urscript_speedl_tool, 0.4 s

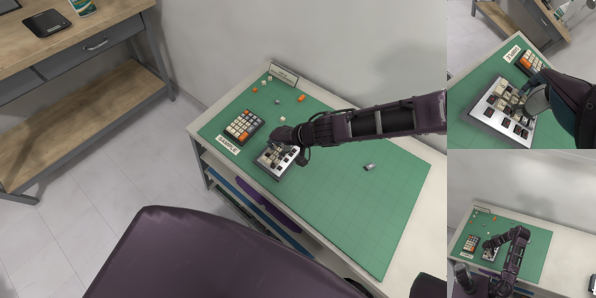R 170 533 272, 8 99 -7, -71 10 69, 11, tips 12 22 104, 13 54 104, 5 37 62, -8 33 55, -18 33 49. Base. Camera 587, 0 89 46, 100 0 0

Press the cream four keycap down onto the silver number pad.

speedl(in_tool([-0.009, -0.014, -0.035, 0.00, 0.01, 0.08]), a=5)
rq_move(160)
set_thumb([0.000, -0.023, 0.000])
set_index([0.001, 0.042, -0.001])
set_middle([0.000, 0.000, 0.000])
set_ring([0.000, 0.000, 0.000])
set_little([0.000, 0.000, 0.000])
set_base([0.000, 0.000, 0.000])
